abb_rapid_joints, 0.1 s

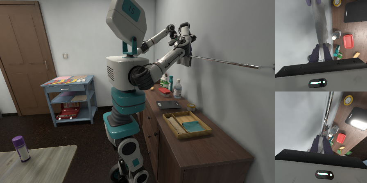R joints 116 -6 -76 39 -96 81 -31, 651 80 489, 55 27 -79, -83 25 -49, 18. L joints 115 16 -71 31 -103 94 -91, 698 233 489, 48 -10 -87, -83 25 -49, 18. Torso joints 396. Base. Camera -234 -806 588, 38 86 -35, 91 -41 -2
T_ROB_R: MoveAbsJ [115.8,-6.4,-75.8,39.3,-96.1,81.3,-31.4], vmax, fine, tool0;
T_ROB_R: g_MoveTo 18.1;
T_ROB_L: MoveAbsJ [114.6,15.8,-70.6,30.6,-102.6,94.0,-91.2], vmax, fine, tool0;
T_ROB_L: g_MoveTo 18.0;
Set_torso [396.2];
Set_base [0.0,0.0,0.0];

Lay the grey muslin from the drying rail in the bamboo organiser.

T_ROB_R: MoveAbsJ [116.2,-5.3,-75.6,41.2,-96.3,81.7,-30.4], vmax, fine, tool0;
T_ROB_R: g_MoveTo 0.1;
T_ROB_L: MoveAbsJ [114.9,16.6,-70.4,32.7,-102.5,94.4,-90.0], vmax, fine, tool0;
T_ROB_L: g_MoveTo 0.0;
